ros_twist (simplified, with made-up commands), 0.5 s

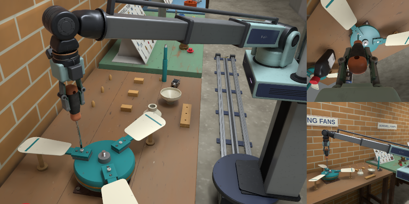R 759 686 1165, 0 0 -100, -60 -80 0, 34. Base. Camera 449 1321 1601, 11 -83 -54, -99 -14 2

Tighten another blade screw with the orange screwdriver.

twist: {linear: {x: -0.002, y: 0.004, z: -0.001}, angular: {x: 0.00, y: 0.00, z: 1.78}}
gripper: {position: 0.025}
cmd_vel: {linear: {x: 0.000, y: 0.000}, angular: {z: 0.000}}
